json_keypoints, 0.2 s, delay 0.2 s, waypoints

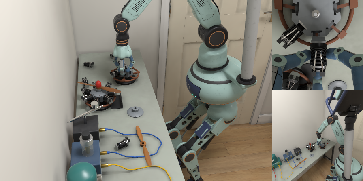R 404 -89 899, -1 1 -100, -56 83 1, 25, tips 0 -20 146, 20 11 146, -17 9 145. Base. Camera 762 1075 1618, -28 -77 -57, -94 35 0
{"arm": {"points": [404.5, -89.8, 1019.2, 416.6, -107.7, 899.0, 391.1, -70.3, 899.4], "thumb": [0.0, -19.6, 146.1], "index": [20.2, 11.3, 146.0], "middle": [-16.6, 9.5, 145.3]}, "base": [0.0, 0.0, 0.000]}

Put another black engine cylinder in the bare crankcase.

{"arm": {"points": [402.8, -94.6, 1011.2, 410.6, -107.4, 891.1, 392.9, -81.9, 891.3], "thumb": [0.0, -10.6, 142.1], "index": [11.2, 2.3, 141.0], "middle": [-11.7, 5.5, 142.3]}, "base": [0.1, -0.4, 0.000]}
